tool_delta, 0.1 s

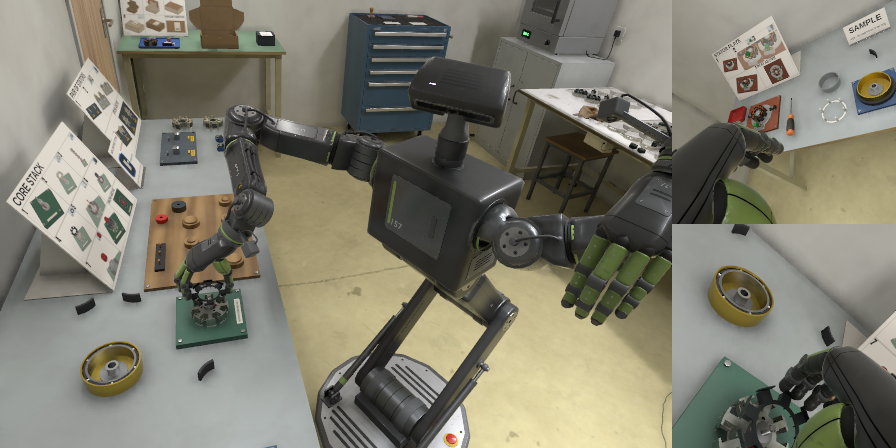R -229 695 734, -1 100 0, -96 -1 -27, 71, tips 15 3 125, 21 89 126, 4 89 125, -13 84 122, -27 86 109. L 338 337 408, 0 100 0, 76 0 65, 96, tips 15 12 123, 21 -106 124, 4 -106 125, -13 -107 122, -28 -104 102. Base. Camera 774, 4 56 83, 100 -7 0

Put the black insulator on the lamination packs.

R502501520500500500485t500512500i500494500m500495499r500500500 L501500500 B500500500
